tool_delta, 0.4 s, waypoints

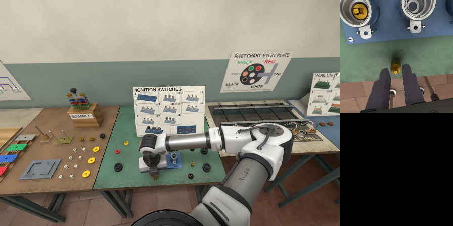R -70 637 295, 1 100 1, 98 -1 19, 19. Base. Camera 684, 0 66 75, 100 0 0

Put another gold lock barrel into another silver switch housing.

R499499510500500500500 B500500500
